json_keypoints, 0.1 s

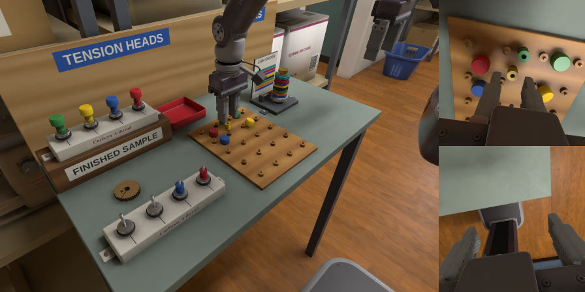R 332 -160 211, 0 0 -100, 0 -100 0, 94. L 542 186 59, -1 0 -100, -1 -100 0, 30. Base. Camera 87 637 454, 58 -53 -62, -67 -74 1
{"right": {"points": [331.8, -160.1, 331.3, 331.6, -103.1, 211.3, 331.6, -217.1, 211.3]}, "left": {"points": [543.0, 186.2, 179.4, 541.5, 161.5, 59.4, 542.2, 211.3, 59.5]}, "base": [0.0, 0.0, 0.000]}

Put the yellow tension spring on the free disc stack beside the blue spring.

{"right": {"points": [331.6, -159.9, 331.4, 331.5, -102.9, 211.4, 331.5, -216.9, 211.4]}, "left": {"points": [543.0, 185.5, 175.5, 542.0, 160.3, 55.6, 542.7, 210.1, 55.5]}, "base": [-0.2, 0.0, 0.000]}
